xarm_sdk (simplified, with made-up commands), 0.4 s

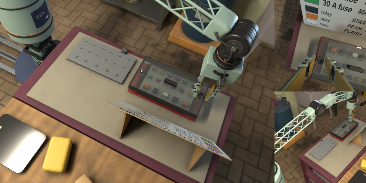R 1120 -142 969, 0 0 -100, -99 -14 0, 39. Base. Camera 1022 -716 1800, -16 47 -87, 89 44 8
arm.set_servo_cartesian([1119.7, -141.8, 969.4, -179.9, 0.1, -82.0])
arm.set_gripper_position(188)
base.move(0.0, 0.0, 0.0)

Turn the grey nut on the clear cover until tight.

arm.set_servo_cartesian([1119.3, -141.2, 969.1, -179.9, 0.1, -56.7])
base.move(0.1, 0.0, 0.0)
